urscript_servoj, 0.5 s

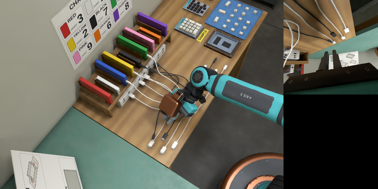R joints 14 -7 122 -128 -65 79, 606 27 96, 31 66 -69, -90 43 0, 13. Camera 380 472 1199, 30 -39 -87, -86 -51 -6
servoj([0.2451, -0.1276, 2.1225, -2.2424, -1.1424, 1.3810])
rq_move(225)

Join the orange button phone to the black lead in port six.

servoj([0.1970, 0.0459, 2.0060, -2.2584, -1.3518, 1.1204])
